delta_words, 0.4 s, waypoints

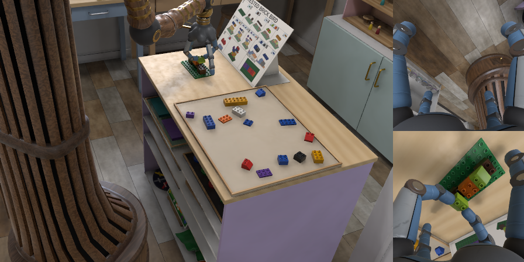R 68 940 1701, 0 100 0, 90 0 44, 25, tips 0 -23 161, 115 0 177, 0 22 161, -116 0 177. L -676 1147 1788, 0 100 0, 86 0 51, 195, tips 0 110 179, 110 0 179, 0 -110 179, -110 0 179. Base. Camera 1787, 3 62 78, 100 -5 0

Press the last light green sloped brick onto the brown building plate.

R left 1 down 17 away 2 tipaway 0 close 15t500513490i500500500m500478484r500500500 L right 0 tipaway 0 B500500500
